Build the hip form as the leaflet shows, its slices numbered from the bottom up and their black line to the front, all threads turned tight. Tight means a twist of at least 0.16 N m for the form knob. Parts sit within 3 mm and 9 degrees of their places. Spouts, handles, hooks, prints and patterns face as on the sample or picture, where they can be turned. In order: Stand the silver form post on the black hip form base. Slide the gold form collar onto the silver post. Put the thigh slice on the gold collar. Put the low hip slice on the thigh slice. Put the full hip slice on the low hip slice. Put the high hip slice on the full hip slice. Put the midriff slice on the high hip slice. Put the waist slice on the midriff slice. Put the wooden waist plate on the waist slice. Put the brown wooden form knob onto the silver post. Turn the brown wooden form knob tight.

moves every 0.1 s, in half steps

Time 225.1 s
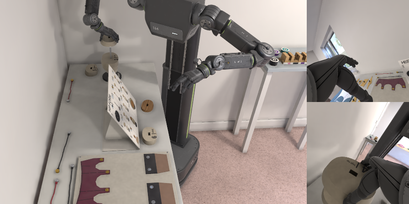C537 R438708685495595531598499518081t513489603i517594601m504594603r490591602l476587586e431609707 L534680513444579475554557562081t513510603i520411604m505411605r492467556l482467550e638666572

hold
hold
hold
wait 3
R502502501499498502500
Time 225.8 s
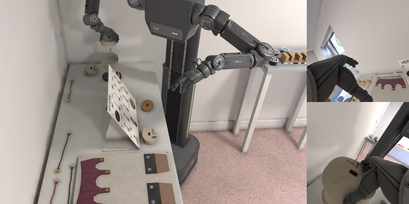C537 R438708685495595531598499518081t513489603i517594601m504594603r490591602l476587586e431609707 L534680513444579475554557562081t513510603i520411604m505411605r492467556l482467550e638666572

R504506501t496522502r501487503
R506508502499496504500
R506508500
R506508500499496504500
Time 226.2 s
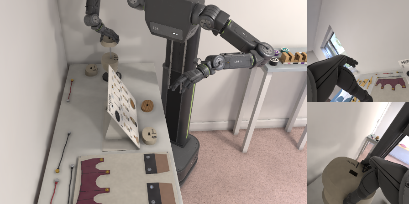C537 R439709685493595530598501520081t513489603i517594601m504594603r489591602l476587586e431609707 L534680513444579475554557562081t513510603i520411604m505411605r492467556l482467550e638666572

R506510500
R506512502
R504514501
R501514503
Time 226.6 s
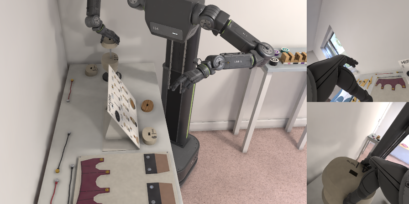C537 R439711685492595530598502521081t513489603i517594601m504594603r489591602l476587586e430610706 L534680513444579475554557562081t513510603i520411604m505411605r492467556l482467550e638666572

R502514501
R502512501
R502512501
R500514500
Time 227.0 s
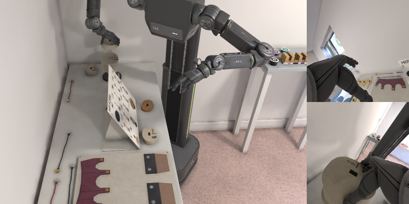C537 R439714685492595530598502521081t513489603i517594601m504594603r489591602l476587586e428612706 L534680513444579475554557562081t513510603i520411604m505411605r492467556l482467550e638666572

R500514500
R500514500
R502514501
R502514501
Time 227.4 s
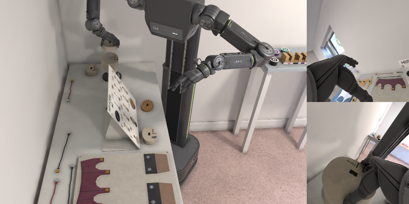C537 R439716685492595530598502521081t513489603i517594601m504594603r489591602l476587586e427614705 L534680513444579475554557562081t513510603i520411604m505411605r492467556l482467550e638666572

R501512503
R501508503
hold
hold
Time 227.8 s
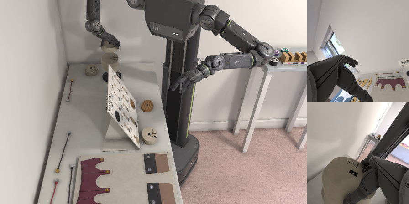C537 R439718685492595530598502521081t513489603i517594601m504594603r489591602l476587586e426616705 L534680513444579475554557562081t513510603i520411604m505411605r492467556l482467550e638666572

hold
R502500501
R503512499499500502500
R503526499
R503540499
R503550499
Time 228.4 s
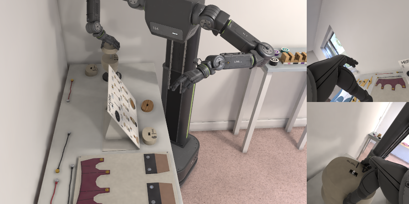C537 R439722685492595529598502521081t513489603i517594601m504594603r489591602l476587586e425619704 L534680513444579475554557562081t513510603i520411604m505411605r492467556l482467550e638666572

R503560499
R504566501
R504564501
R502556501
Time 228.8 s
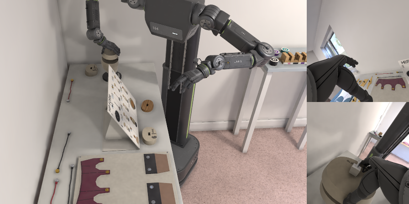C537 R439731685492595530598502521081t513489603i517594601m504594603r489591602l476587586e421628701 L534680513444579475554557562081t513510603i520411604m505411605r492467556l482467550e638666572

R502542501
R502528501
hold
hold
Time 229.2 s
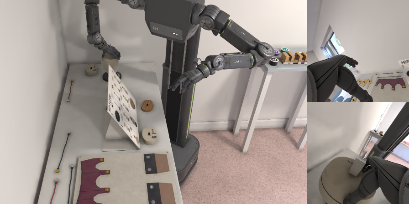C537 R440738685492595530598502521081t513489603i517594601m504594603r489591602l476587586e420633700 L534680513444579475554557562081t513510603i520411604m505411605r492467556l482467550e638666572

Ri500487504r502486503
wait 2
Rt497514502i499492502m500493501r501491502
Rt499503501i500498501m500498501r500498501l500501500
Rt500499500i500501500m500501500r500501500
Rt500499500i500502499m500502499r500502499l500501499
Rt500499500i500502498m500502498l500502499
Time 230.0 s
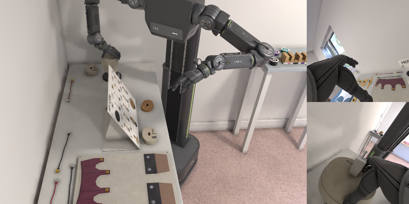C537 R440738685492595529598502521081t513486602i518595600m504595603r490592602l476588586e420633700 L534680513444579475554557562081t513510603i520411604m505411605r492467556l482467550e638666572

Ri500503498m500503498r500503498l500503498
Rt500495498i500508495m500506496r500505496l500507495
R502500501t500489494i500510494m500511492r500508494l500508494
Rt501485490i500509493m500513490r500514490l498514487
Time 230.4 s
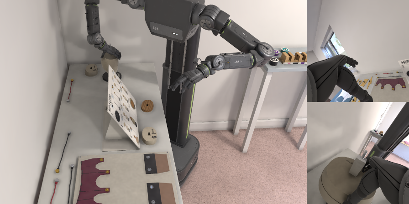C537 R440738685491595529598502521081t513481600i518602596m504601599r490597598l477594581e420633700 L534680513444579475554557562081t513510603i520411604m505411605r492467556l482467550e638666572

Rt501487489i500507494r500511492
Rt499493493
Ri500503498r500505496l499503496
Rt499499498
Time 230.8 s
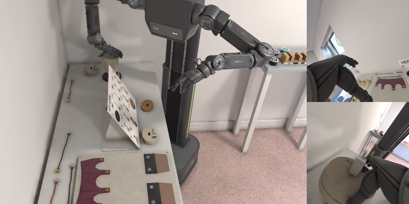C537 R440738685491595529598502521081t513469590i518609590m504611591r490609590l474605571e420633700 L534680513444579475554557562081t513510603i520411604m505411605r492467556l482467550e638666572

hold
hold
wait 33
R501474496t500505505i500494505m500494505r500494505l501496505
R503446493t500510509i500489509m500488509r500488509l502491510
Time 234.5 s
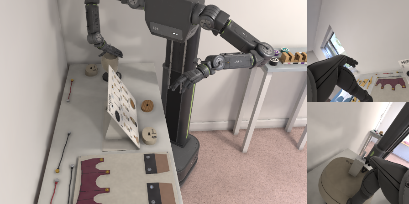C537 R440736685491595529598502521081t512471591i518607592m504608593r490608590l475604572e420632700 L534680513444579475554557562081t513510603i520411604m505411605r492467556l482467550e638666572

R503412486t500508507i500499500m500499500r500494505l501496505
R506390483t500509505i500496502m500498500r500496503l501496504
R508376479t500498498i500496503m500496503r500497502
R508370479t500498498i500496503m500496503l501497503
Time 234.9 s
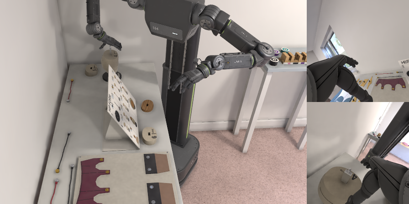C537 R440721682491595529598503521081t512479597i518603596m504604596r490602595l476598577e424620703 L534680513444579475554557562081t513510603i520411604m505411605r492467556l482467550e638667572

R506376479t500499499i500496503m500496503
R505384482t500502501m500498501e543412506
R506406485t500502502e535420492
R504428489m500499501e526430482
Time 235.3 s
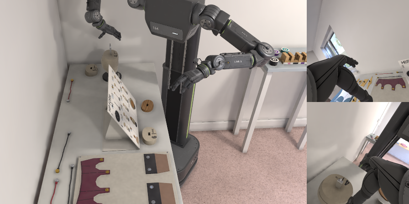C537 R441700678491595529598503521081t512478597i518599598m504600599r490600597l477596579e431605705 L534680513444579475554557562081t513510603i520411604m505411605r492467556l482467550e638666572

R503458493t500502502e514456486
Rt500506502i500495502m500497501
Rt501500500i500500501m500499500
Rt500499500i500501500
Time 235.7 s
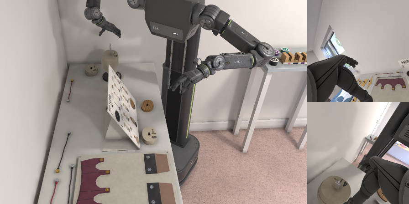C537 R441696677491595529598503521081t513481598i518597600m504598600r490600597l477596579e433600703 L534680513444579475554557562081t513510603i520411604m505411605r492467556l482467550e638666572

Rm500501500
hold
R502500501 L502500501
R502510501e502512501 L502512501e500512500
